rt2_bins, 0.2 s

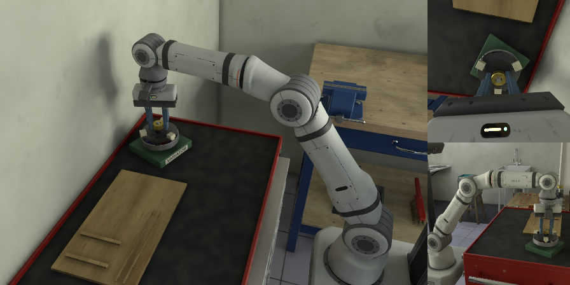R 658 -81 87, -1 0 -100, 97 23 -1, 31. Base. Camera 272 709 708, 21 -75 -62, -96 -28 0

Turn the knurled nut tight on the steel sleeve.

0 128 128 128 129 128 39 198 128 128 128
